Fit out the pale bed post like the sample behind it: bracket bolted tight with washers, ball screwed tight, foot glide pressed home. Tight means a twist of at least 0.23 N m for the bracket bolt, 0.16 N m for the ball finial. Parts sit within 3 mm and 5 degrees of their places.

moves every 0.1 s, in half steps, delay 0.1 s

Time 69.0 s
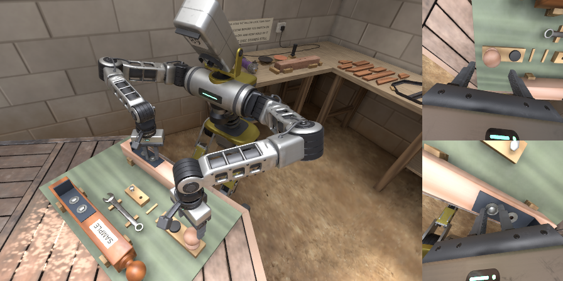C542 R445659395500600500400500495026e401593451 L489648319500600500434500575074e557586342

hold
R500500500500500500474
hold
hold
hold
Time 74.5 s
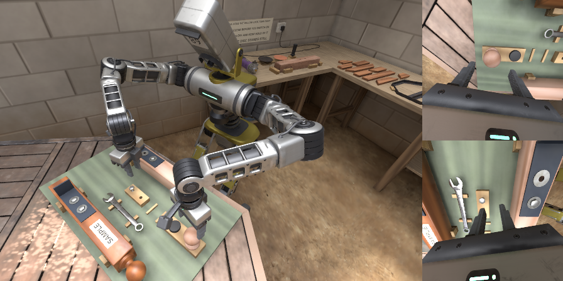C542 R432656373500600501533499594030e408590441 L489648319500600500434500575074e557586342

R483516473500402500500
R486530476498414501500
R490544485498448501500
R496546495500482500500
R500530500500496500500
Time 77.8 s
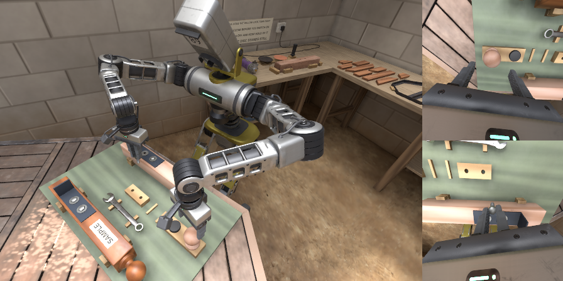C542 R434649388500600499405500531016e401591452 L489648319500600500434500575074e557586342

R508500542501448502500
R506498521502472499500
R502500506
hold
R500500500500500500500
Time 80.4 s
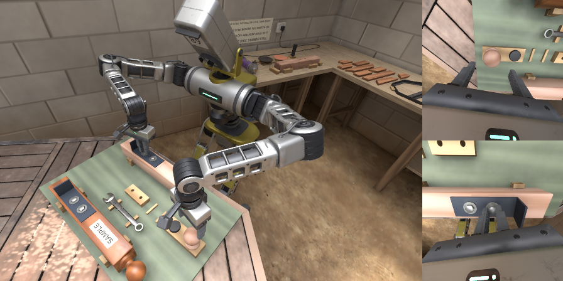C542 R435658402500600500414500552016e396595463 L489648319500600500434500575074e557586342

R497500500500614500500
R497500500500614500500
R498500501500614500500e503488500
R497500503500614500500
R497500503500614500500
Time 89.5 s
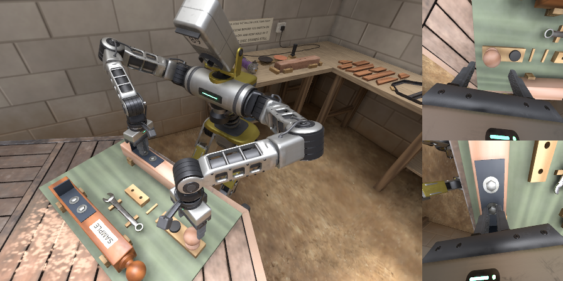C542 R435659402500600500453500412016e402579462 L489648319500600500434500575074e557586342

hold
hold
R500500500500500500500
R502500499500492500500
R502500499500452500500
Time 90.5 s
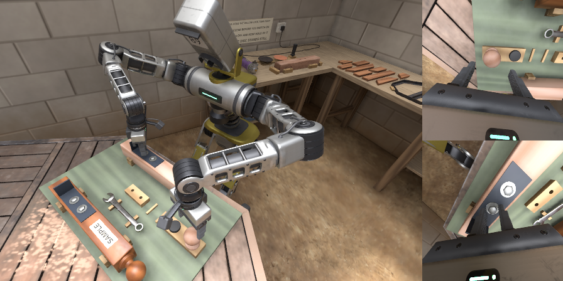C542 R434659402500600500530500405026e400583462 L489648319500600500434500575074e557586342

R500500500500386500500
R500500500500384500500e496512501
R500500500500386500500
R500500500500386500500
R500502500500386500500e496512501
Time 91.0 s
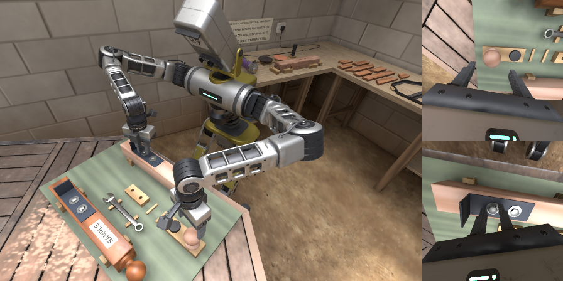C542 R435659402500600500598500483026e399587463 L489648319500600500434500575074e557586342

R500500500500386500500
R500500500500384500500
R500500500500384500500e497510500
R500500500500386500500
R500500500500386500500
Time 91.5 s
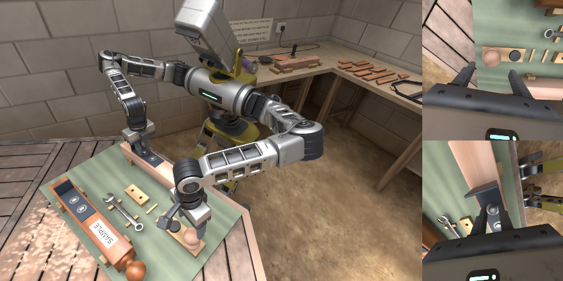C542 R435659402500600500561500580026e397591463 L489648319500600500434500575074e557586342

R500502500500386500500e499510498
R500500500500386500500
R500498500500386500500
R500500500500386500500
R500500500500384500500e500506497
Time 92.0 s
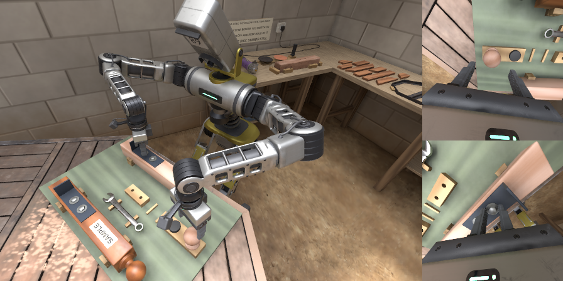C542 R435659402500600500458500591026e396594463 L489648319500600500434500575074e557586342

R500500500500384500500
R500500500500386500500
R500502500500394500500
R500500500500434500500e500500500
hold
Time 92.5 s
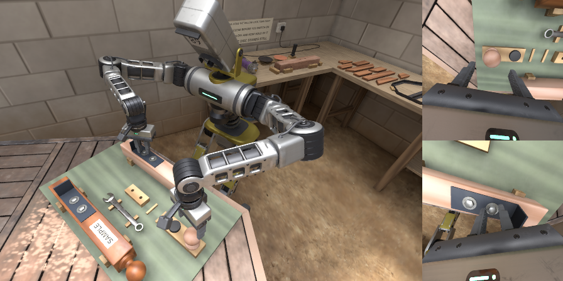C542 R435659402500600500400500507026e396597463 L489648319500600500434500575074e557586342

R500500500500496500500
hold
hold
R500500500500502500474
hold
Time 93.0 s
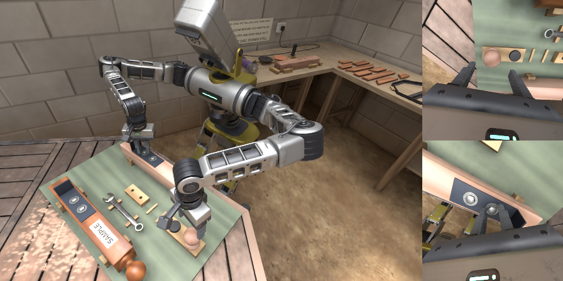C542 R435659402500600500400500496026e396597463 L489648319500600500434500575074e557586342

hold
hold
R500500500501508502500
R500500500501548502500
R500500500500592500500
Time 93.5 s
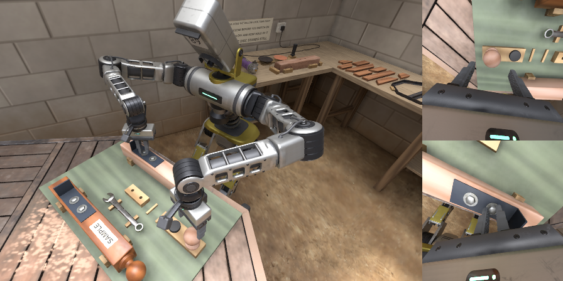C542 R435659402500600500400500504016e396596463 L489648319500600500434500575074e557586342

R500500500500612500500e503488500
R500500500500614500500
R500500500500614500500
R500500500500616500500
R500500500500616500500e503486500
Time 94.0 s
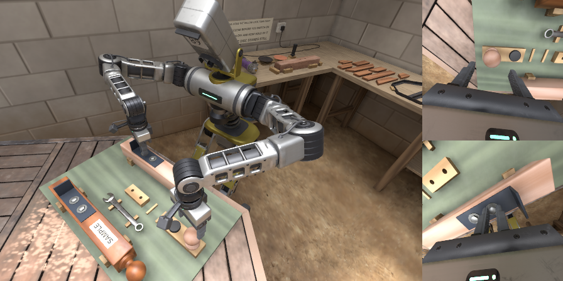C542 R435659402500600500454500589016e396595463 L489648319500600500434500575074e557586342

R500500500500616500500
R500500500500616500500
R500500500500616500500e503488500
R500500500500614500500
R500500500500614500500
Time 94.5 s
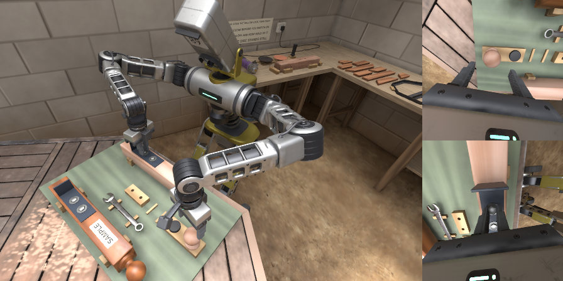C542 R435659402500600500558500581016e397591463 L489648319500600500434500575074e557586342

R500500500500616500500e504486499
R500500500500616500500
R500500500500616500500
R500500500500616500500e504484499
R500500500500616500500
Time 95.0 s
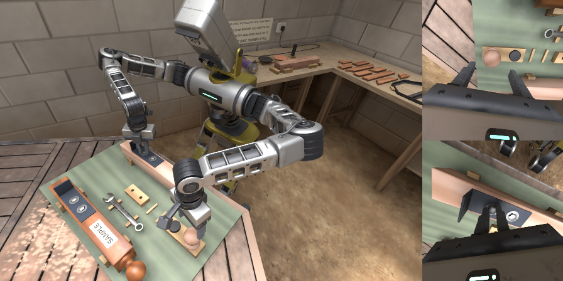C542 R435659402500600500599500485016e398588462 L489648319500600500434500575074e557586342

R500500500500614500500
R500500500500614500500e506484501
R500500500500616500500
R500500500500616500500
R500500500500616500500e507482499
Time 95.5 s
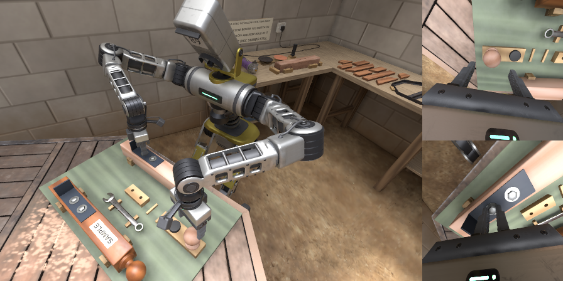C542 R435659402500600500532500405016e400584462 L489648319500600500434500575074e557586342

R500500500500616500500
R500500500500608500500
R500500500500566500500
R500500500500522500500
hold
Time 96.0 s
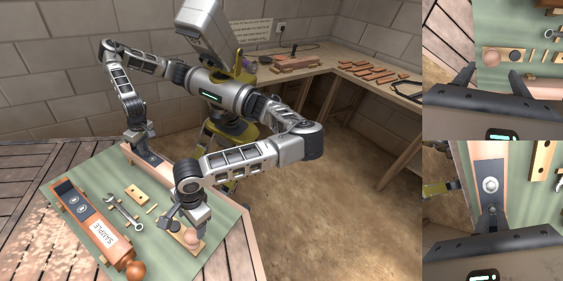C542 R435659402500600500450500413016e401580462 L489648319500600500434500575074e557586342

hold
R500500500500500500510
hold
hold
hold
R500500500500474500500
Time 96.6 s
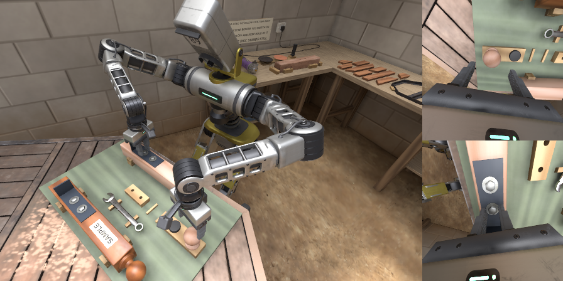C542 R435659402500600500450500413026e402580462 L489648319500600500434500575074e557586342

R500500500500428500500e497506503
R500500500500396500500
R500500500500386500500
R499500498500386500500
R498500501500386500500e494514502
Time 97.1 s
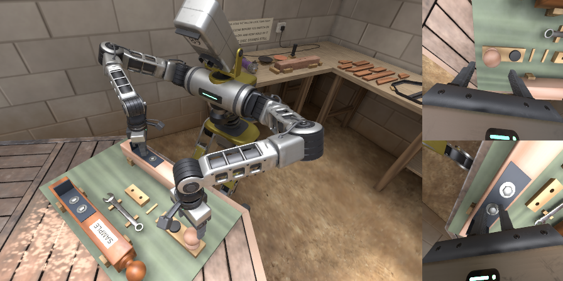C542 R435659402500600500527500404026e400583462 L489648319500600500434500575074e557586342

R500500500500386500500
R500500500500384500500
R500500500499384498500e496512501
R500500500499386498500
R500500500500386500500
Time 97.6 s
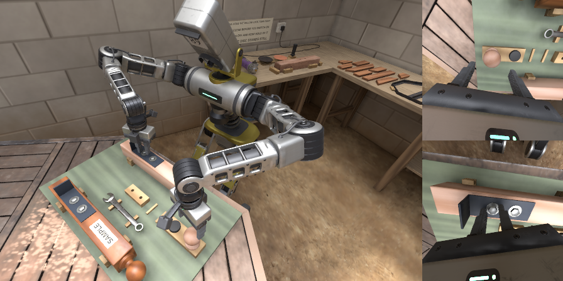C542 R435659402500600500598500480026e399587463 L489648319500600500434500575074e557586342

R500500500500386500500
R500500500500386500500e497510500
R500500500500386500500
R500502500500384500500
R500502500500384500500e495510504
